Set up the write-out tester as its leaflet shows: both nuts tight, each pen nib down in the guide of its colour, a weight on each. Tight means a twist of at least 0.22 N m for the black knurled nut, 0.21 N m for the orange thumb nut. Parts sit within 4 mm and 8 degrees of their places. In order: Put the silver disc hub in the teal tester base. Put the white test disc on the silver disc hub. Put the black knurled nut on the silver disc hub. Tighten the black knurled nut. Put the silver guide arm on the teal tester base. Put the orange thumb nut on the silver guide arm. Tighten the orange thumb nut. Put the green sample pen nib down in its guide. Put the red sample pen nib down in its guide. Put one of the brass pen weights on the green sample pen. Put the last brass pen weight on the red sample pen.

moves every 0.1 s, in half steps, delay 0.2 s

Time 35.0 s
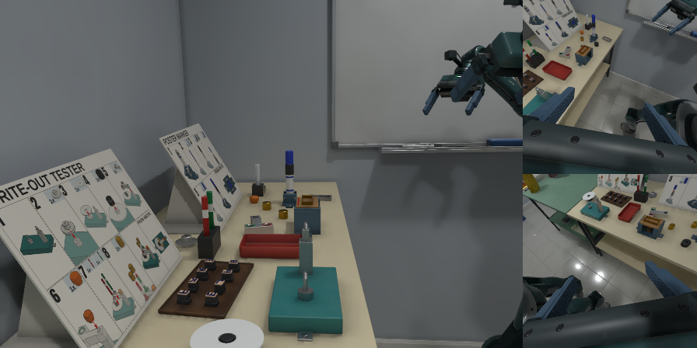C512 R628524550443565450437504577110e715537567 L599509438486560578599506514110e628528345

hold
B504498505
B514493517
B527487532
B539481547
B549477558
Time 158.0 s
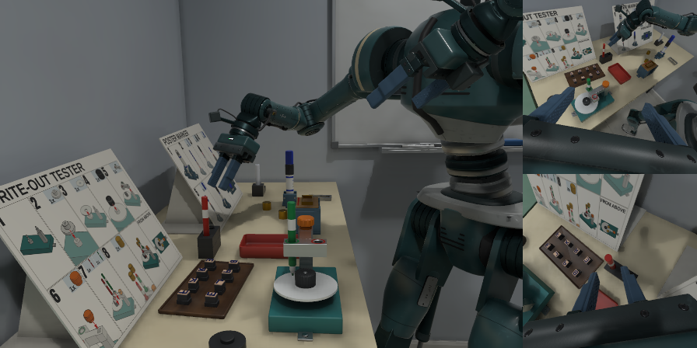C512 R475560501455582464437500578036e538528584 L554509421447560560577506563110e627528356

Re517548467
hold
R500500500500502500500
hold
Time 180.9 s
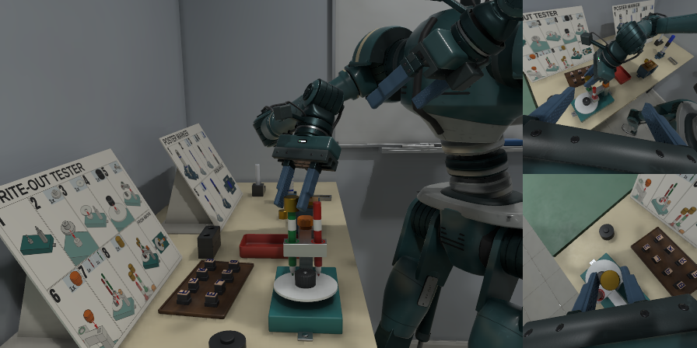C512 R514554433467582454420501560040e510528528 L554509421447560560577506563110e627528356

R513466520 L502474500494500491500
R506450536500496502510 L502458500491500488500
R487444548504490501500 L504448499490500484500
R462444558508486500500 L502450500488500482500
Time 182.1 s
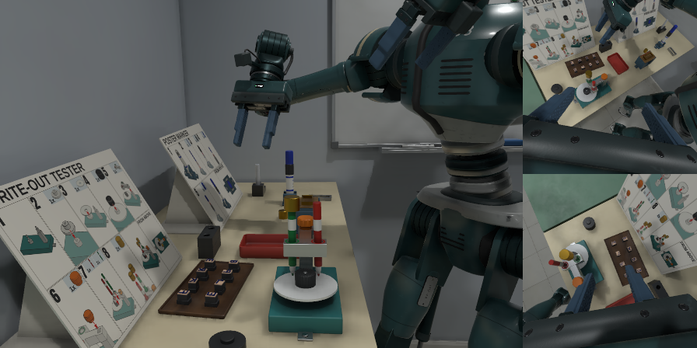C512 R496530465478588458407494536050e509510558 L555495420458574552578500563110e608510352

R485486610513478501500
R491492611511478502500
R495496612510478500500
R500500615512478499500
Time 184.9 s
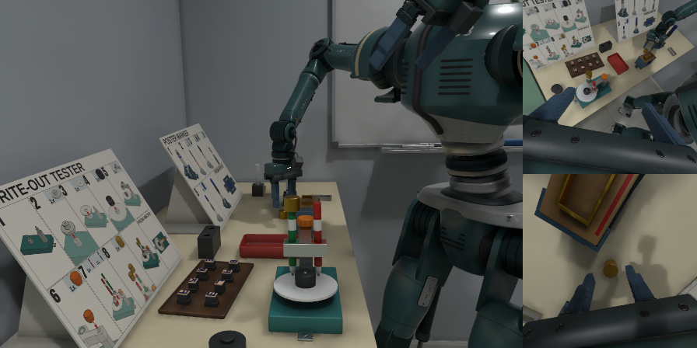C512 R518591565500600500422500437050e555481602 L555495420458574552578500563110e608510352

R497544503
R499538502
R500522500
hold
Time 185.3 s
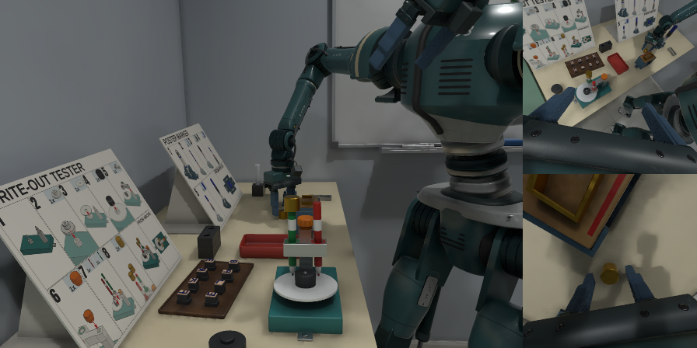C512 R518598565500600500422500437050e552485601 L555495420458574552578500563110e608510352

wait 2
R500500500502500500460
R500500500502500500460
R500500498500500500460
R500500500500500500464
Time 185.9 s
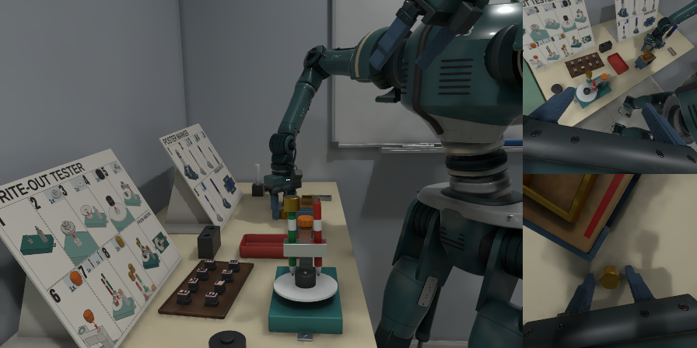C512 R518600566500600500422500437049e550486601 L555495420458574552578500563110e608510352

hold
hold
R500486500
R500458500
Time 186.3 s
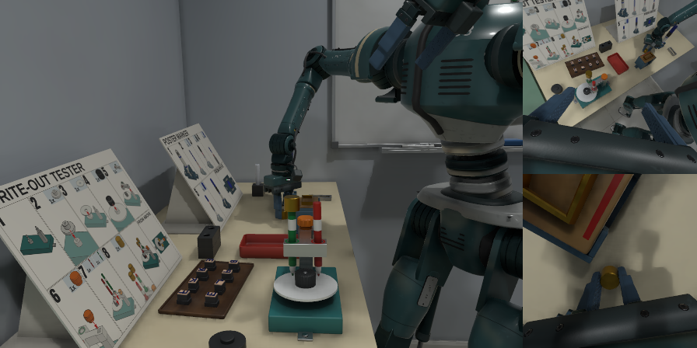C512 R518600565500600500422500437027e550487601 L555495420458574552578500563110e608510352

R492448481503500495500
R479458454509500486500
R467476428513500476500
R460488415516500472500
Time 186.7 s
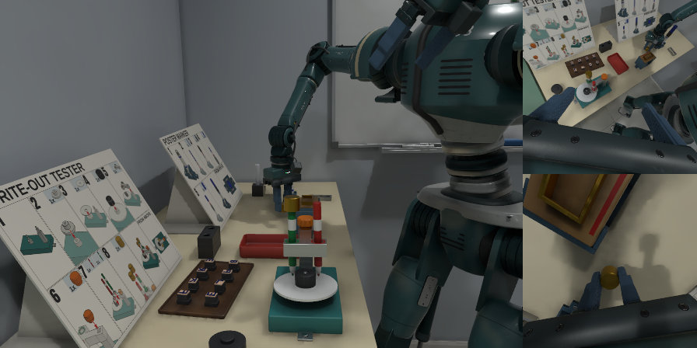C512 R517593564501600501422502438027e552483601 L555495420458574552578500563110e608510352

R461490404518502471500
R467486401516502472500e410586431
R476480399513504475500e416564423
R488474396508506480500
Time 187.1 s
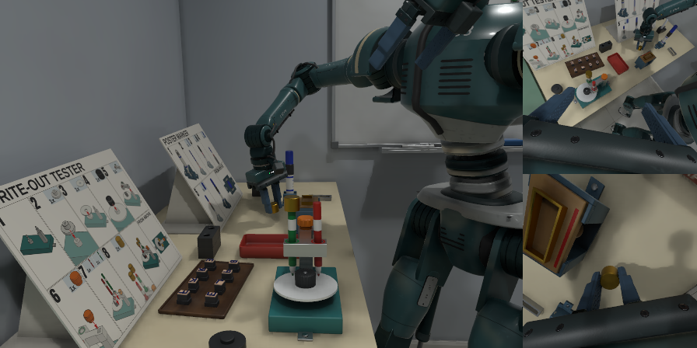C512 R510589547520597513424524439027e537501594 L555495420458574552578500563110e608510352

R507468396503508487500
R520460399497510495500
R530454401492510500500
R536450407489508505500
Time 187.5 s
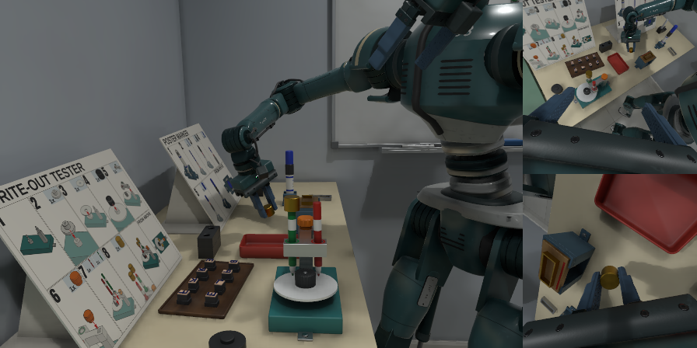C512 R507584525535592518426539445027e523512579 L555495420458574552578500563110e608510352

R538448409488508509500
R538448409487506513500
R536448409487504513500
R534448408487504515500
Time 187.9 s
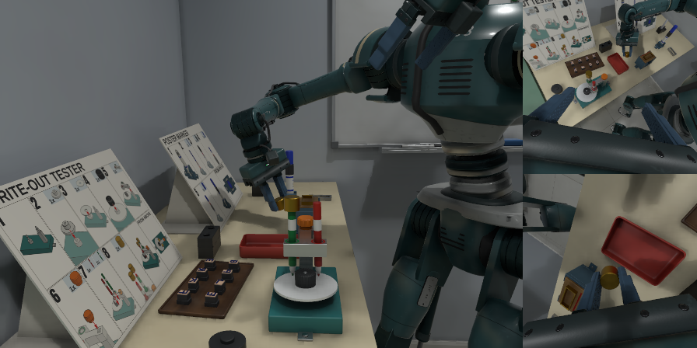C512 R515573504533594509422532447027e518514571 L555495420458574552578500563110e608510352

R531448404489502515500
R525450404490500517500
R521450403491498516500
R518452399493496516500
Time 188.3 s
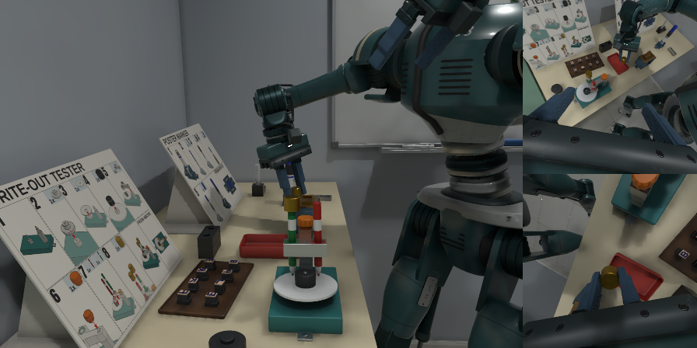C512 R522562485522597500417519447027e512515560 L555495420458574552578500563110e608510352

R512458401495494513500
R507462406495494513500
R505468415496494511500e489474408
R503474425498494511500e490456422
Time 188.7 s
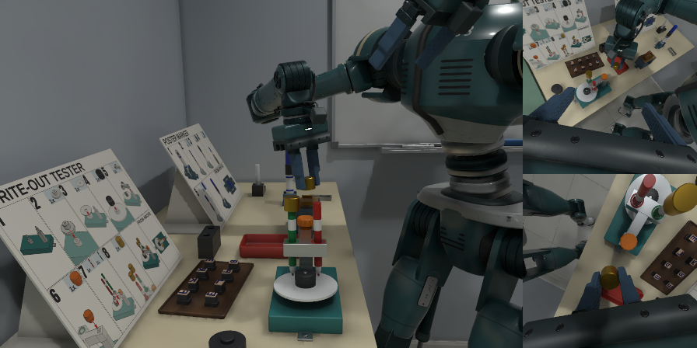C512 R526552463511599495418506444027e505514538 L555495420458574552578500563110e608510352

R500482428500494508500e495452425
R498488429502494508500
R499498434505496505500
R499508443507496504500
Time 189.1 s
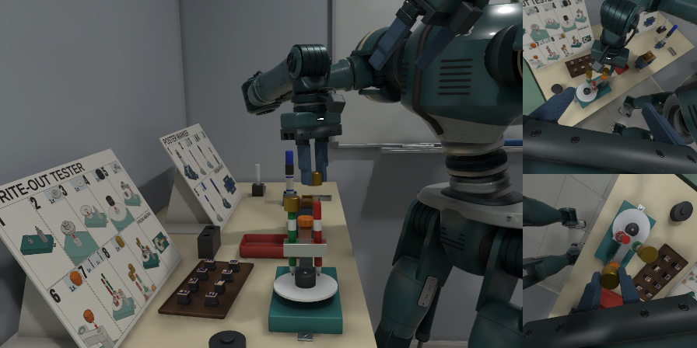C512 R526547446503600495420499440027e503506520 L555495420458574552578500563110e608510352

R499510461505496503500
R500504482
hold
hold
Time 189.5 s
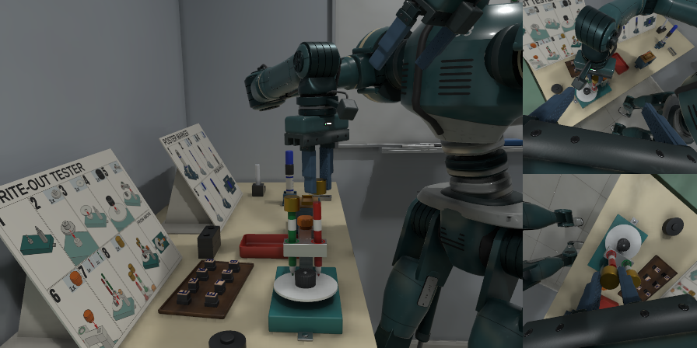C512 R526547435500600499422500438027e506504506 L555495420458574552578500563110e608510352

hold
hold
R498506500
R498514500502500500500
R498516500
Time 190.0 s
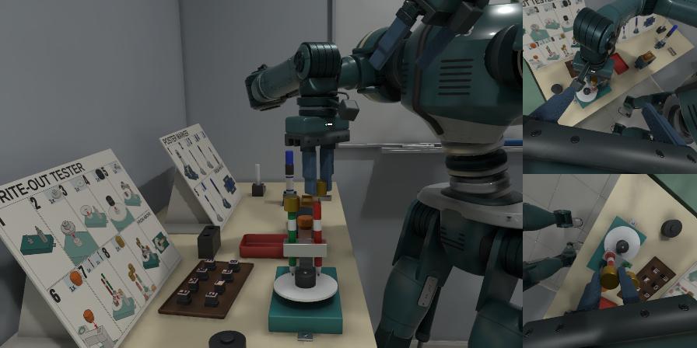C512 R526548434500600499422499437027e506504506 L555495420458574552578500563110e608510352

R498512500
R498508500
R498508500
R500510500
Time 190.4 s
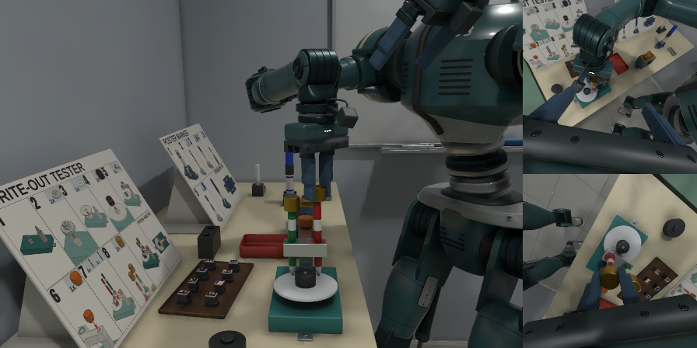C512 R526551434500600500422500437027e506505506 L555495420458574552578500563110e608510352

R500510500
R500514500
R500516500
R500514500
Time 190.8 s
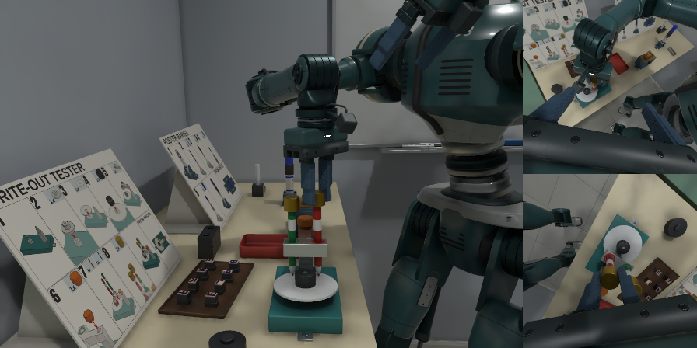C512 R526553434500600500422500437027e506506506 L555495420458574552578500563110e608510352

R500508500
hold
hold
R500506502500500500514
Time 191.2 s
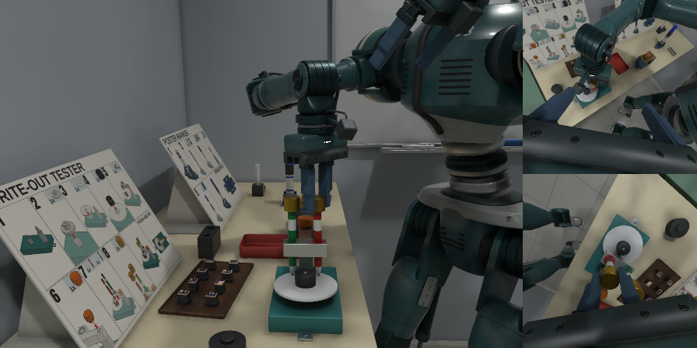C512 R526555434500600499422500437027e506507506 L555495420458574552578500563110e608510352

R500506502500500500513
hold
hold
R500488500
R500466500
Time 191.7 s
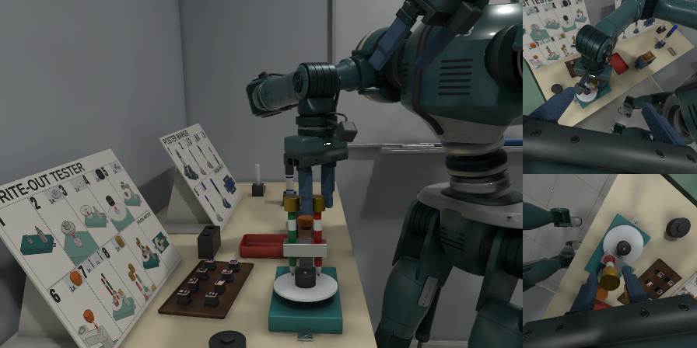C512 R526556434500600500422500437040e506508507 L555495420458574552578500563110e608510352

R500446500500500500530
R500436500
R500426500e495442495
R500416500e493416497
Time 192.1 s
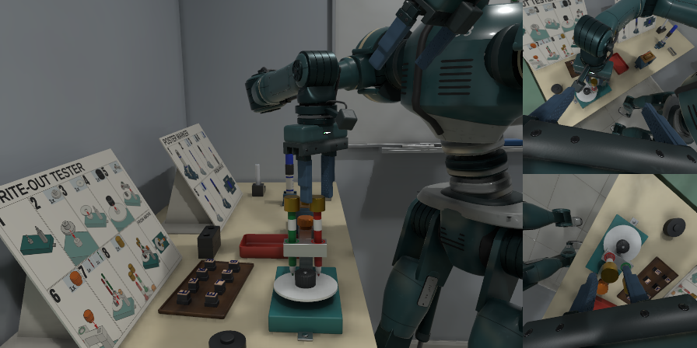C512 R526549434500600499422500437045e506505506 L555495420458574552578500563110e608510352

R500408500e499412496
R502412500e504418499
R502420500e506428501
R500438500e506450501
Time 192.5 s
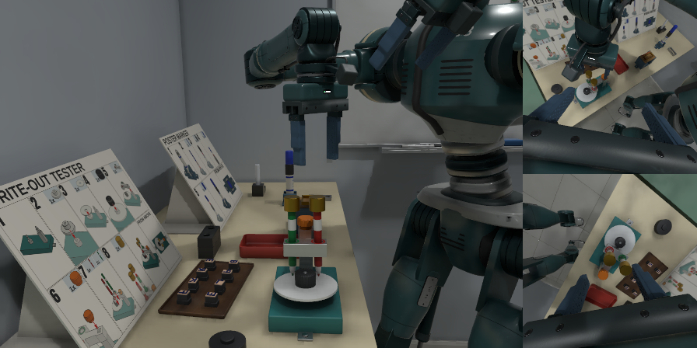C512 R525532434500600500422500438070e505490506 L555495420458574552578500563110e608511352

R500462500
R500484500
hold
hold
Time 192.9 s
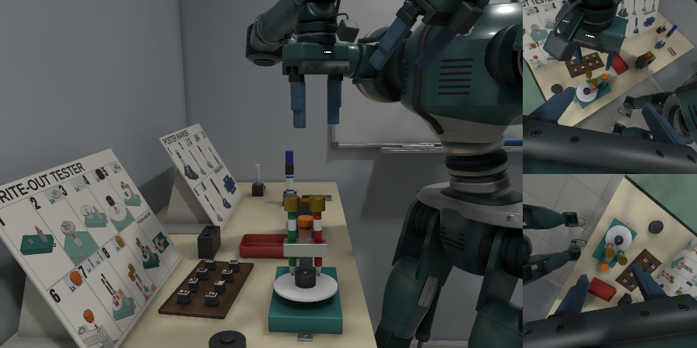C512 R526518434500600499422500438070e506478505 L555495420458574552578500563110e608510352

hold
hold
hold
hold
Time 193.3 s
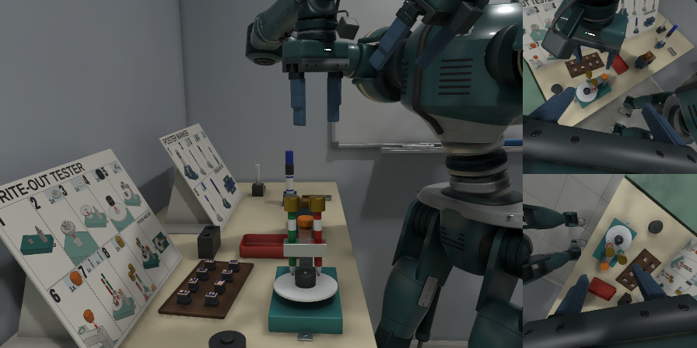C512 R526518434500600500422500438070e506478505 L555495420458574552578500563110e608510352

hold
hold
hold
hold
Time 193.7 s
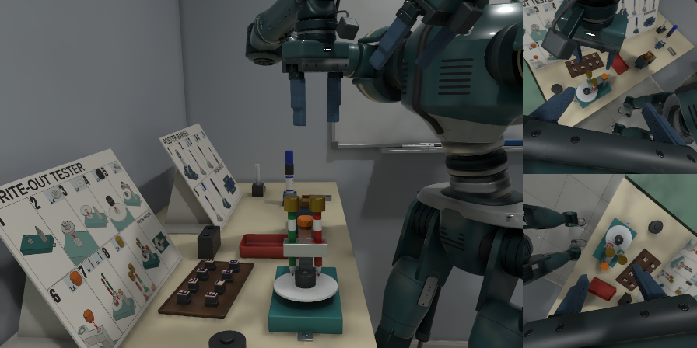C512 R526518434500600500422500438070e506478505 L555495420458574552578500563110e608510352

done
